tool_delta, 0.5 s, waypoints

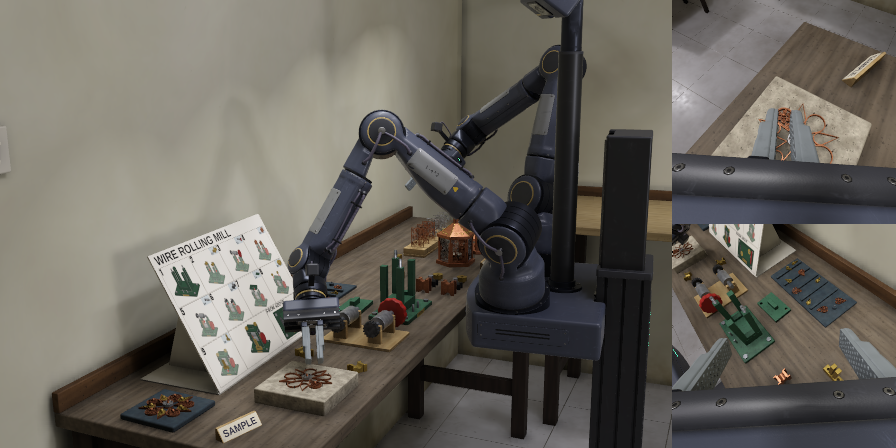R 224 393 2169, -66 61 -45, -50 9 86, 110. L -55 592 1476, 6 59 -81, -100 4 -4, 12. Camera 670, 0 22 98, 100 2 0

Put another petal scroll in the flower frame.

R500500500500500500500 L430494328447497538500
